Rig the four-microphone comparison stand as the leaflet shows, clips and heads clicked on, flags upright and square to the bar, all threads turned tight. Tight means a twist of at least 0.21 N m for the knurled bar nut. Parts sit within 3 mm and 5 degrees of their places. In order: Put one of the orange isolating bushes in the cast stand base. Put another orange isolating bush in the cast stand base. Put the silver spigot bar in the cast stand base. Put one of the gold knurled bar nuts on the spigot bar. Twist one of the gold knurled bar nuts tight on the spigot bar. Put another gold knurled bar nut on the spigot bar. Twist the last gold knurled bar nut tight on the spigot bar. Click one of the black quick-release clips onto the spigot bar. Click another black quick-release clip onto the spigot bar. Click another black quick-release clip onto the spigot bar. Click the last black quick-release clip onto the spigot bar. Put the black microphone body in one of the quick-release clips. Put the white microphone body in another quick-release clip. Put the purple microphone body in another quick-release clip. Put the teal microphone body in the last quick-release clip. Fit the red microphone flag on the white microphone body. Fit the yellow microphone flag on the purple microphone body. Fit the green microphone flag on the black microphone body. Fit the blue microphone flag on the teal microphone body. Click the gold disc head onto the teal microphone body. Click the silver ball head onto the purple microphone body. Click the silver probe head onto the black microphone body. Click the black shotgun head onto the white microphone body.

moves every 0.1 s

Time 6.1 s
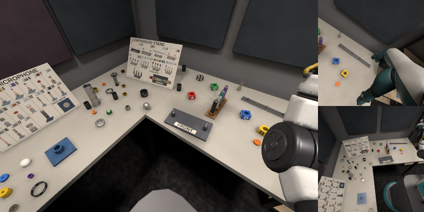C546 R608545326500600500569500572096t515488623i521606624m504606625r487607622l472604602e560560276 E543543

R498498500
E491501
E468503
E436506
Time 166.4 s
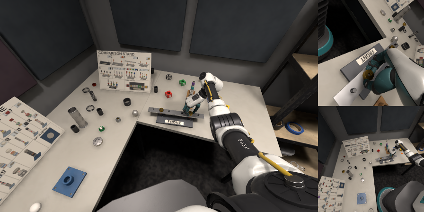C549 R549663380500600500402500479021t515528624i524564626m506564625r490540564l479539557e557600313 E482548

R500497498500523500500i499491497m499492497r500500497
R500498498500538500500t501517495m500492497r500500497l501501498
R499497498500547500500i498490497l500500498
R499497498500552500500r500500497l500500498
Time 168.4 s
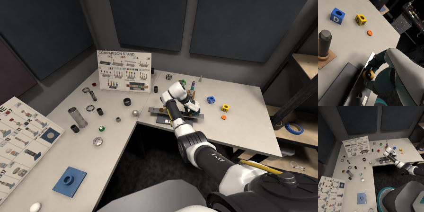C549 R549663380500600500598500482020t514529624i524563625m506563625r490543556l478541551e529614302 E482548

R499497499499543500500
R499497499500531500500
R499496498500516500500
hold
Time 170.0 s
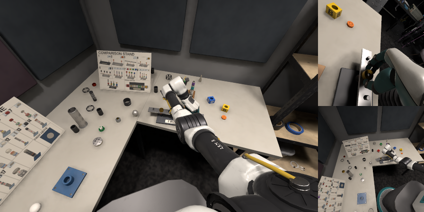C549 R549663380500600499587500450022t515527624i525564626m506564625r490543556l478541551e527601313 E482548

R499493498500490500500t499497500i500503500m500504500
R499495498500476500500t500494499i500507499m500507499r500499501l500500501
R500498498500462500500t500493500i499508500m500508500r500498504l500499503
R500500498500450500500t500496500i499506500m500505500
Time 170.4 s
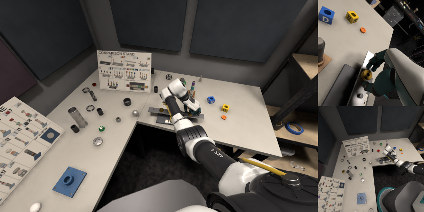C549 R549662380500600499599500484036t515521624i524572625m506572625r490541558l478541553e528610306 E482548

R500499498500444500500i499502500r500499507l501498506
R500499498500440500500l501500504
R500498499501439500500
R500498499501438500500r500500502l500500502
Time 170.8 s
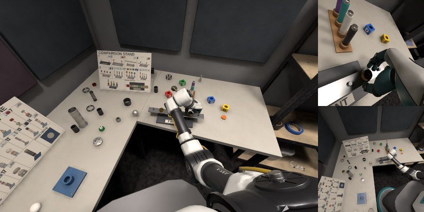C549 R549662380500600499582501558037t515521624i523573625m506572625r490541564l478540557e536625289 E482548

R499498499501438500500r500500502
R500499499500437500500
R499499499500438500500l501500501
R499498500500439501500r500499501
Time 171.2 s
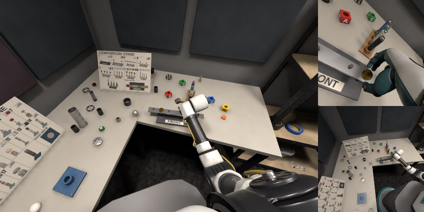C549 R549662380501600499513501599037t515521624i523573625m506572625r490541566l478539559e552628279 E482548

R499498499500439501500
R500498500500442502500
R500498499500444502500
R499498500500446502500
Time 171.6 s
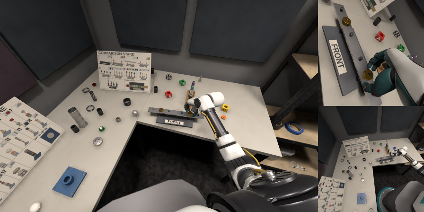C549 R548662380501600500441501581037t515521624i523573625m506572625r490540566l479540559e569622282 E482548

R499497500499446501500
R499498500499446501500
R500497500499448501500
R500498500499449501500
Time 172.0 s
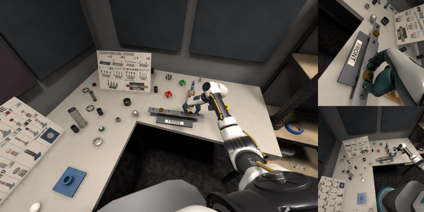C549 R549662380501600500403501525037t515521624i523573625m506572625r490540566l479540559e569613296 E482548

R499498500499453501500
R498500499499463501500
R498501497500475500500
R499500497500487500500
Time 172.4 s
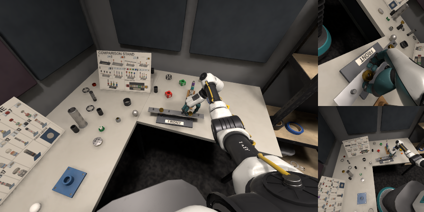C549 R548663380500600500402500480037t515521624i523573625m506572625r490540566l479540559e559602311 E482548

hold
hold
hold
hold
hold
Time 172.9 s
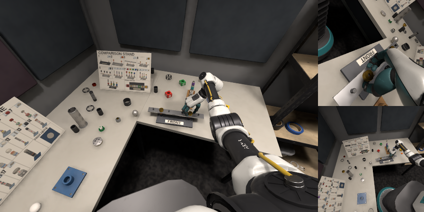C549 R548663380500600500402500478037t515521624i523573625m506572625r490540566l479540559e557600313 E482548

R499498498
R499499498
hold
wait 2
Rt500505500i500496500m500495500
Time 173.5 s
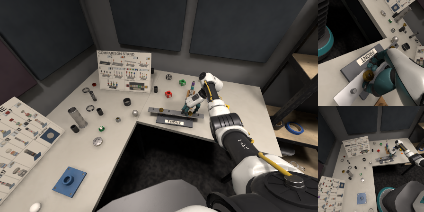C549 R548663380500600500402500478037t515521624i523573625m506572625r490540566l479540559e557600313 E482548

hold
Ri500496500
Rt500504500i500496500m500495500
Ri500496500m500495500
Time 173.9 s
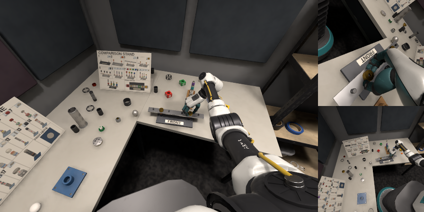C549 R548663380500600500402500478027t515525624i523568625m506567625r490540566l479540559e557600313 E482548

Rt500499500i500495500
Ri500495500
Ri500495500m500501500
Rt500506499i500498499m500498499r500500499
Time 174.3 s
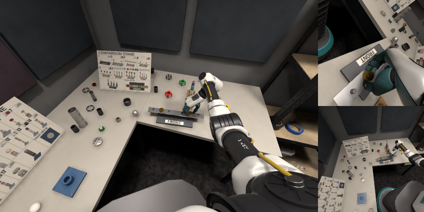C549 R548663380500600500402500478025t515524624i524563626m506564625r490540566l479540559e557601313 E482548

Rt501513497i499496498m500495498r500500497l500500498
hold
Rr500500497l501500497
R499498498500505500500t501511498i499495499m500494498r500500497
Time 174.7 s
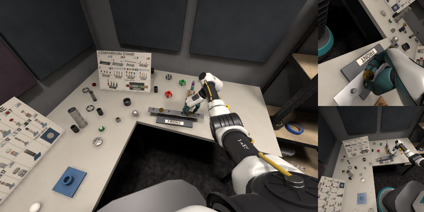C549 R548663380500600500402500478022t515527624i523564625m506564625r490540563l479540557e557600313 E482548

R500498499500518499500l501501498
R500498498500532499500r500500497l500500498
R500498498500544500500t501512497i499493498l500500498
R500498498501550501500t501514496i499492497m499492497r500501497l500500498
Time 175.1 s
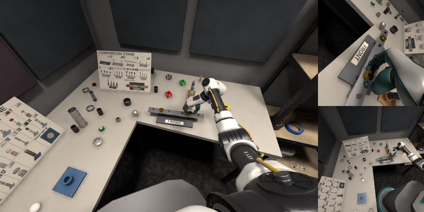C549 R549663380501600499402501522021t515527624i523564625m506564625r490540560l479540554e565609302 E482548

R499498498501553501500t502515495i499492497r500501497l500501498
R499498498501553500500t502515496l500501498
R499498498500554500500r500501498l500501498
R499498498500554500500m500491496
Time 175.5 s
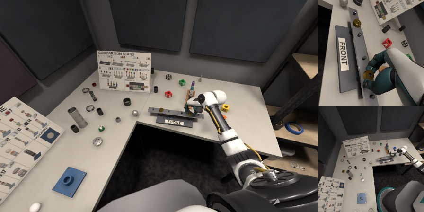C549 R548663380500600499439501579021t515528624i524564625m506564625r490541557l478541552e571619285 E482548

R499498498501555500500
R499498498501557499500r500501499
R499498498500559499500
R499498498500561499500
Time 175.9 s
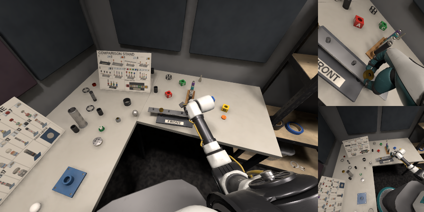C549 R548663380499600499509501600021t515529624i524564625m506564625r490542556l478541551e559627277 E482548

R499498498500561499500m500490496r499502499
R499498498500562499500
R499498498499563499500
R499498498499562499500
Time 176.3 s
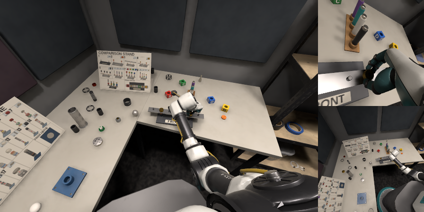C549 R549663380499600500578501562021t516529624i524564625m506564625r489543556l478541551e540627283 E482548

R499498498499562499500
R499498498499562499500
R499497498499559499500
R499497498499552499500
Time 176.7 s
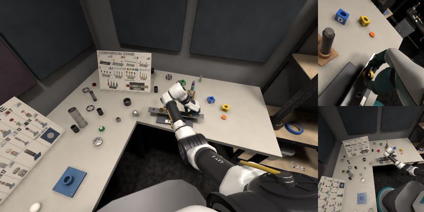C549 R549663380500600500599500488020t516528624i524564625m506563625r489543556l478541551e530616300 E482548

R499497498499545499500
R499497498500536500500t499512496i499492498m500492497
R499497498500522500500t498509498i499494499m500494498
hold
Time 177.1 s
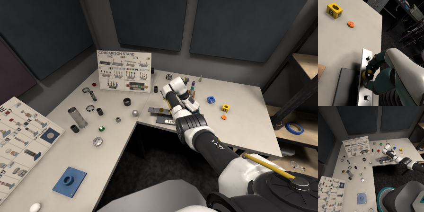C549 R549663380500600500586500449021t515528624i524564625m506563625r489543556l478541551e527602313 E482548

Rt499510498
Rt500513497i499493498m500493497
Rt500512497i499494498
R499497498t500505499i500497499m500497499
R499496499500498500500t500499500i500501500m500501500
R500495499500495500500t500497500i500503500m500503500
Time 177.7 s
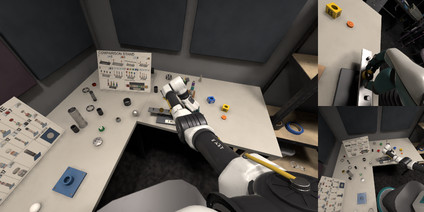C549 R549663380500600499587500450024t515526624i524565625m507565625r489543556l478541551e527601313 E482548

R500495499500491500500t500495500i499505500m500505500
R500496499501479500500t500493500i499508500m500508500r500498504l500500502
R499497499501466500500t500496500i500506500m500506500r500499503l500499503
R499498498500454500500i500503500r500498507l501497504
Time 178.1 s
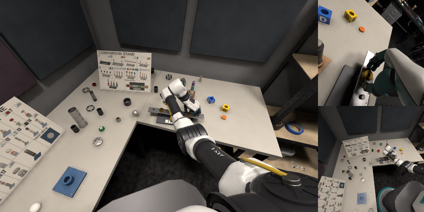C549 R549662380500600500598500479037t515521624i524572625m507572625r490542559l478541553e528609307 E482548

R500498498500446500500r500500504l501498505
R500498498500441500500t500501500r500500504l500500503
R500498498501439500500r500500502l500500503
R500498499501438500500r500500502
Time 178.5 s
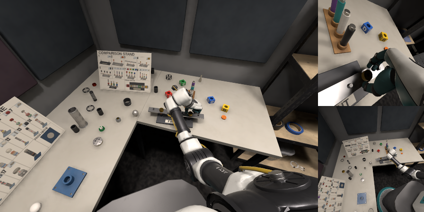C549 R549662380500600499585501553036t515521624i524572625m507572625r490541563l478539558e535624290 E482548

R500499499501438500500l501500502
R500498499500438500500r500500502
R499498499500439500500r500499501l501500501
R499498500501438500500
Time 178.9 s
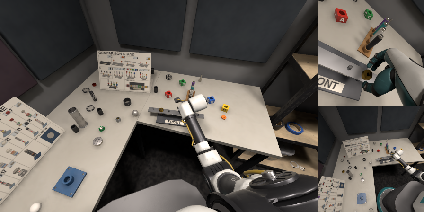C549 R549662380501600499519501598036t515521624i524572625m507572625r490541565l479539559e551628279 E482548

R499499500501439501500r500499501
R499498499500441501500
R499498499499443501500
R500498500499445501500
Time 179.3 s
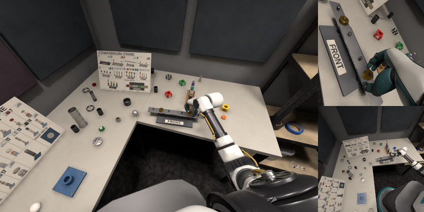C549 R548662380502600500445501584036t515521624i524572625m507572625r490540566l479539560e568622281 E482548

R500498501499447502500
R500498500499447502500
R499497500499448501500
R500497500499449501500
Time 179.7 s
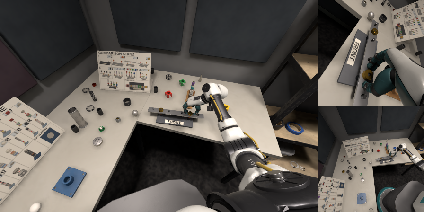C549 R549663380502600500404501530036t515521624i524572625m507572625r490540566l479539560e569614295 E482548

R499497500499452501500
R499499499499460501500
R498501498500470501500
R498501497500483500500
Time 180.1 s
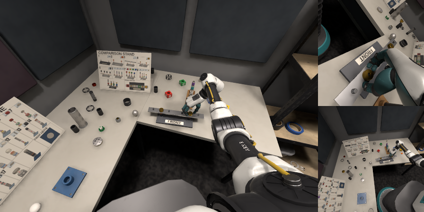C549 R549663380500600500402500481036t515521624i524572625m507572625r490540566l479539560e559602311 E482548

hold
hold
hold
hold
Rt500505500i500495500m500495500
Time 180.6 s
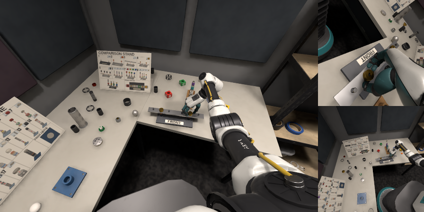C549 R549663380500600500402500478036t515521624i524572625m507572625r490540566l479539560e557600313 E482548

hold
Rt500505500i500495500m500495500
Rt500504500i500495500m500495500
Rt500504500i500495500m500495500
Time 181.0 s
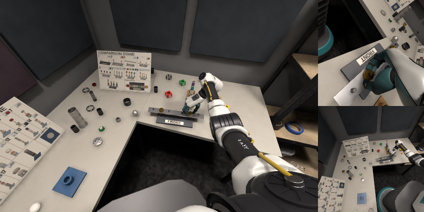C549 R549663380500600500402500478025t515527624i524566625m507566625r490540566l479539560e557600313 E482548

Rt500499500i500495500m500495500
Rt500503499i500499499m500499499
Rt500510497i499496498m499497498r500500498l500500498
Rt501517495i499494498m499494497r500500497
Rt501518495i499493498m499493497l501500497
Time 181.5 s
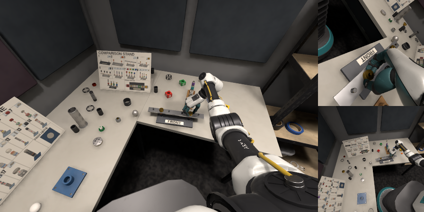C549 R549664380500600500402500479021t515528624i524564625m506564625r490540564l479539558e557600313 E482548

R500497498500506500500i499492498r500500497
R499497498500518500500r500500497l501501497
R499498498500531500500t502515496
R499498498500542500500m500492498r500500497l500500498
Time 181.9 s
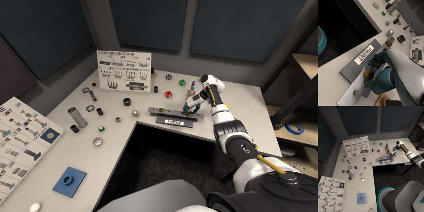C549 R549664380501600500400501499020t515529624i524564625m506564625r490540561l479540555e562606306 E482548

R499497498500548500500l500500498
R499497498501552500500r500501497l500500498
R499498498501552500500
R499498499501553500500m500492497r500501498l500501498
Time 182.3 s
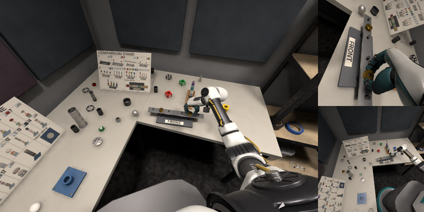C549 R549663380501600499420501560020t515529624i524564625m506564625r490541558l479540553e571617289 E482548

R499498499501554500500
R499498499501554500500
R499498499500556500500r500501499l500501499
R499498499500559500500
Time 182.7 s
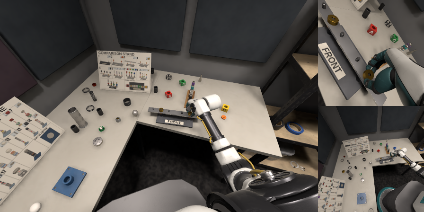C549 R548664380499600500478500598020t515529624i524564625m506564625r490541557l478541551e564625278 E482548

R499498499500560499500
R499498499500561498500r499501499
R500498499499562498500
R500498499499562499500
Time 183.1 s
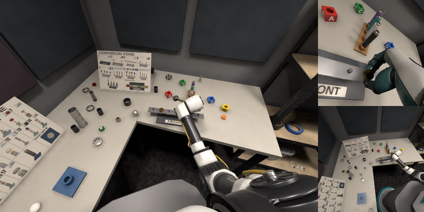C549 R549664380499600500554501584020t515529624i524564625m506564625r490542556l478542551e545628280 E482548

R500498499499562499500
R499498499499562499500
R499498499499562499500
R500497499500559499500
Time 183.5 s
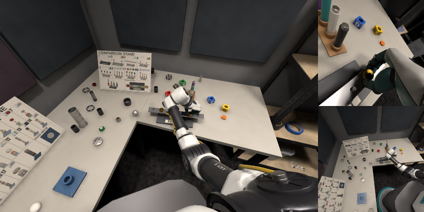C549 R549664380499600500598501518020t516529624i524564625m506563625r489542556l478542551e532620295 E482548

R500497499500552499500
R500497499500545499500
R500497499500538500500
R500497498500524500500
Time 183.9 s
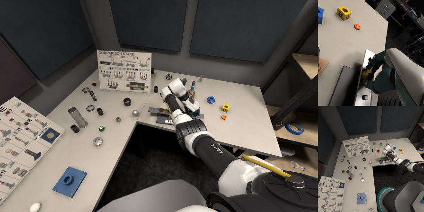C549 R549664380500600500590500457020t515529624i524564625m506564625r489542556l478542551e527604311 E482548

hold
hold
hold
R500497498t502511497i499495498m500496498
R500496498500499500500t500503500i500499500m500499500
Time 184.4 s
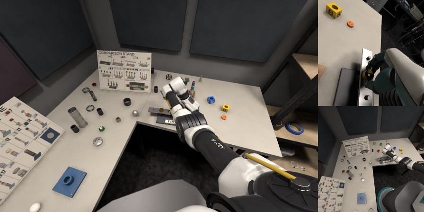C549 R549664380500600500586500449020t515528624i524564625m506564625r489542556l478542551e527601314 E482548

R500495498500495500500t500499500i500502500m500502500
R500494498500489500500t500497500i500504500m500504500
R499495498500476500500t500495499i500507500m500507500r500500501l500500501
R499497498500462500500t500494499m500507500r500500503l500499504
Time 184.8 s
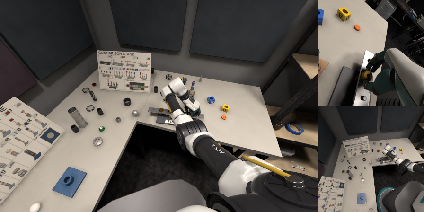C549 R549662380500600499595500469030t515524624i524569625m506569625r489542556l478542551e528606309 E482548

R499499498500451500500i500504500r500499504l500499503
R499499498500444500500t500498500r500498507l501498505
R500499498500440500500r500500504l501500503
R500498499501439500500i500501500r500501504l500500503
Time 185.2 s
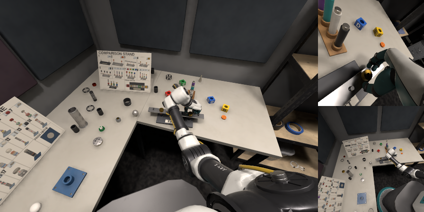C549 R549662380500600499591500541037t515521624i524572625m506572625r490541563l478540556e533622293 E482548

R500498499501439500500r500500502l500500502
R499498499501438500500r500500502
R499499499500437500500l501500501
R499498500500438501500r500499501l501500501
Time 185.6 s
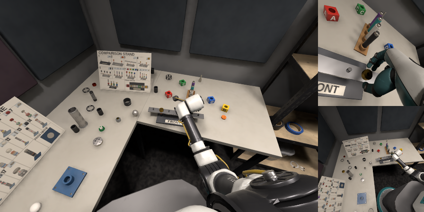C549 R549662380501600499533500594037t515521624i524572625m506572625r490541565l478540558e548629280 E482548

R499498500500439501500
R499498500500440501500
R499498499500442501500r500500501l500499501
R499498499500444502500
